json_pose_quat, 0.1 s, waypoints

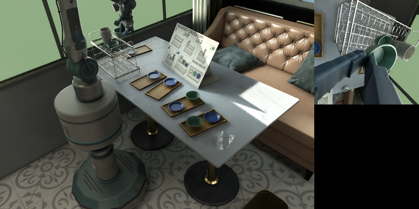R 392 167 1063, 2 48 -88, 4 88 48, 4. Base. Camera -389 -1217 1717, 46 64 -62, 78 -63 -7
{"arm": {"position": [0.392, 0.167, 1.063], "rotation": [0.006, 0.020, 0.969, 0.247], "gripper": 0.004}, "base": [0.000, 0.000, 0.000]}

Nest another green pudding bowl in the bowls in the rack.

{"arm": {"position": [0.390, 0.244, 1.037], "rotation": [0.007, 0.007, 0.966, 0.258], "gripper": 0.000}, "base": [0.000, 0.001, 0.000]}
